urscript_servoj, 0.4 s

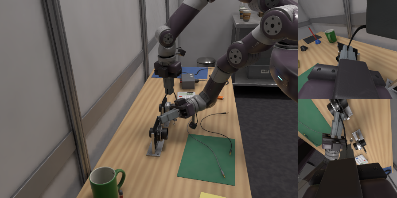R joints -21 60 -5 80 -6 49 -43, 527 -32 205, -3 -9 -100, 93 -38 0, 3. L joints -42 78 44 32 86 -81 -46, 545 47 117, 76 64 -11, 58 -74 -33, 6. Torso joints 828. Base. Camera 397 925 632, 20 -88 -43, -98 -20 -5
servoj([-0.3626, 1.0462, -0.0925, 1.3950, -0.1023, 0.8580, -0.7510]) # right
rq_move(247) # right
servoj([-0.7360, 1.3657, 0.7616, 0.5500, 1.5030, -1.4126, -0.8066]) # left
rq_move(239) # left
set_torso([0.828])
set_base([0.000, 0.000, 0.0000])

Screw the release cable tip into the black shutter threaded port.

servoj([-0.3622, 1.0488, -0.0932, 1.3914, -0.1020, 0.8598, -0.7519]) # right
rq_move(255) # right
servoj([-0.6555, 1.0122, 1.0661, 0.8141, 1.0932, -1.2031, -0.6526]) # left
rq_move(255) # left
set_base([0.000, 0.000, -0.0005])
